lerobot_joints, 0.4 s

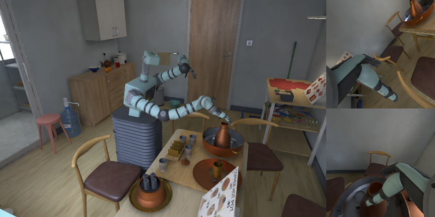R joints 81 30 -24 58 57 -80 91, 776 -152 998, 29 50 -82, 86 -50 0, 74, tips 13 -4 105, 18 83 105, 3 82 105. L joints 129 17 87 124 34 143 8, 350 447 1102, 0 0 -100, -100 9 0, 81, tips 13 10 103, 18 -89 104, 3 -90 105. Torso joints 180. Base. Camera 876 -1447 1658, -36 83 -42, 92 39 -1
{"right_j1.pos": 80.5, "right_j2.pos": 30.5, "right_j3.pos": -23.6, "right_j4.pos": 58.2, "right_j5.pos": 56.9, "right_j6.pos": -80.4, "right_j7.pos": 90.9, "right_grip.pos": 92, "right_thumb_x.pos": 12.6, "right_thumb_y.pos": -4.4, "right_thumb_z.pos": 104.8, "right_index_x.pos": 17.8, "right_index_y.pos": 82.8, "right_index_z.pos": 105.3, "right_middle_x.pos": 3.0, "right_middle_y.pos": 82.2, "right_middle_z.pos": 105.2, "left_j1.pos": 128.9, "left_j2.pos": 17.3, "left_j3.pos": 87.0, "left_j4.pos": 123.7, "left_j5.pos": 33.7, "left_j6.pos": 143.4, "left_j7.pos": 7.6, "left_grip.pos": 100, "left_thumb_x.pos": 12.7, "left_thumb_y.pos": 10.4, "left_thumb_z.pos": 103.3, "left_index_x.pos": 17.8, "left_index_y.pos": -89.0, "left_index_z.pos": 104.3, "left_middle_x.pos": 3.4, "left_middle_y.pos": -89.5, "left_middle_z.pos": 105.3, "t1.pos": 180.3, "forward.pos": 0.0, "left.pos": 0.0, "turn_left.pos": 0.0}

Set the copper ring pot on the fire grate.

{"right_j1.pos": 77.7, "right_j2.pos": 29.7, "right_j3.pos": -24.3, "right_j4.pos": 57.9, "right_j5.pos": 54.6, "right_j6.pos": -76.3, "right_j7.pos": 89.8, "right_grip.pos": 92, "right_thumb_x.pos": 12.6, "right_thumb_y.pos": -4.4, "right_thumb_z.pos": 104.8, "right_index_x.pos": 17.8, "right_index_y.pos": 82.8, "right_index_z.pos": 105.3, "right_middle_x.pos": 3.1, "right_middle_y.pos": 81.6, "right_middle_z.pos": 105.1, "left_j1.pos": 128.9, "left_j2.pos": 17.3, "left_j3.pos": 87.0, "left_j4.pos": 123.7, "left_j5.pos": 33.7, "left_j6.pos": 143.4, "left_j7.pos": 7.6, "left_grip.pos": 100, "left_thumb_x.pos": 12.7, "left_thumb_y.pos": 10.4, "left_thumb_z.pos": 103.3, "left_index_x.pos": 17.8, "left_index_y.pos": -89.0, "left_index_z.pos": 104.3, "left_middle_x.pos": 3.4, "left_middle_y.pos": -89.5, "left_middle_z.pos": 105.2, "t1.pos": 180.3, "forward.pos": -0.1, "left.pos": 0.0, "turn_left.pos": 0.0}
